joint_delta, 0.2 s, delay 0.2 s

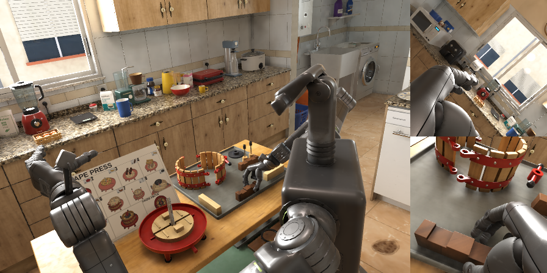R joints 55 110 -97 136 8 -30 117, 286 -400 860, 19 32 -93, 86 -51 0, 35, tips 15 21 124, 24 72 125, 6 72 125, -10 40 66, -21 39 60. L joints 59 41 -1 102 73 -59 77, 541 261 1354, 36 -93 2, -92 -36 -16, 96, tips 15 12 123, 21 -106 124, 4 -106 125, -13 -107 122, -28 -104 102. Torso joints 292. Base. Camera 13 671 1622, 37 -83 -41, -93 -36 -10

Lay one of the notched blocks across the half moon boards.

R500500500500500500500486t500507500i500491500m500491500r500500500l500500499 B500500500
